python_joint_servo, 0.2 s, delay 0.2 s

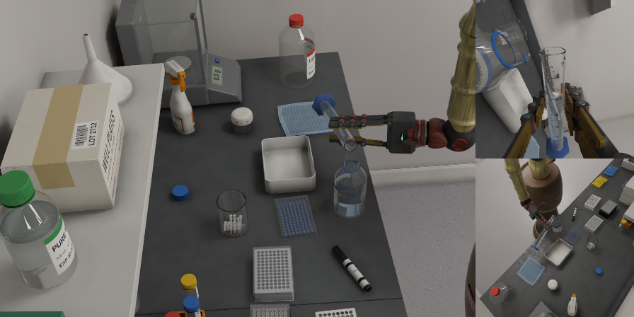R joints 66 16 56 106 127 87 -76, 443 -369 173, 98 -21 -4, -1 -23 97, 30. Torso joints 324. Camera 629 787 1132, 4 -75 -66, -100 2 -8
arm.servo_j([1.144, 0.276, 0.984, 1.857, 2.211, 1.515, -1.323])
arm.gripper.move(0.030)
torso.move(0.324)

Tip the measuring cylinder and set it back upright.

arm.servo_j([1.137, 0.271, 1.024, 1.834, 2.225, 1.569, -1.470])
arm.gripper.move(0.024)
